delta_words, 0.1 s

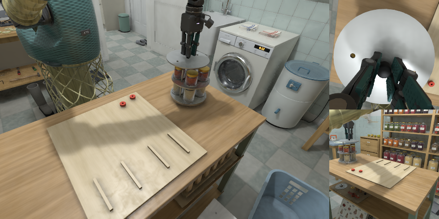R 115 303 748, 0 100 0, -79 0 -61, 21. Base. Camera 565, 2 65 76, 100 -3 0

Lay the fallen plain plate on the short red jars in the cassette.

R right 23 down 8 away 20 tipaway 0 close 6 B500500500
